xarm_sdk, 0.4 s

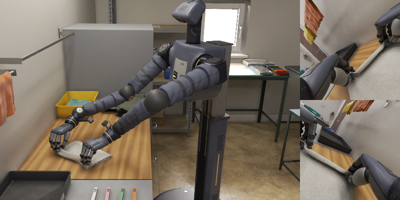R 735 -57 30, 34 35 -87, 70 53 48, 0, tips 15 35 125, 17 52 126, 3 48 125, -12 48 120, -28 49 109. L 641 90 29, 45 5 -89, -86 -25 -45, 0, tips 15 -36 124, 24 -51 126, 4 -50 127, -12 -48 120, -28 -49 109. Base. Camera 834 1274 731, -38 -87 -33, -92 39 1
right.set_servo_cartesian([734.6, -56.8, 30.3, 151.0, -4.0, 129.2])
right.set_gripper_position(0)
right.move_thumb(15.3, 35.1, 124.6)
right.move_index(16.8, 52.0, 125.7)
right.move_middle(2.9, 47.6, 125.3)
right.move_ring(-12.1, 47.9, 120.1)
right.move_little(-27.7, 49.3, 108.8)
left.set_servo_cartesian([640.6, 90.5, 29.4, -153.0, -3.9, -75.9])
left.set_gripper_position(0)
left.move_thumb(14.6, -36.3, 124.5)
left.move_index(23.6, -51.3, 126.0)
left.move_middle(3.8, -49.9, 126.8)
left.move_ring(-12.1, -48.2, 120.3)
left.move_little(-27.9, -49.3, 109.4)
base.move(0.0, 0.0, 0.0)

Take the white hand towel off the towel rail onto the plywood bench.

right.set_servo_cartesian([742.1, -52.7, 36.7, 151.1, -4.0, 129.2])
right.move_thumb(17.6, 60.3, 114.6)
right.move_index(19.7, 37.8, 119.7)
right.move_middle(4.9, 41.6, 121.8)
right.move_ring(-12.1, 48.3, 120.1)
right.move_little(-27.7, 50.0, 108.8)
left.set_servo_cartesian([648.2, 95.7, 35.9, -153.1, -3.8, -75.9])
left.move_thumb(17.6, -60.8, 115.0)
left.move_index(19.6, -36.8, 120.0)
left.move_middle(4.8, -41.5, 121.9)
left.move_ring(-12.1, -49.2, 120.3)
left.move_little(-27.9, -50.1, 109.4)
base.move(-0.1, 0.0, 0.0)
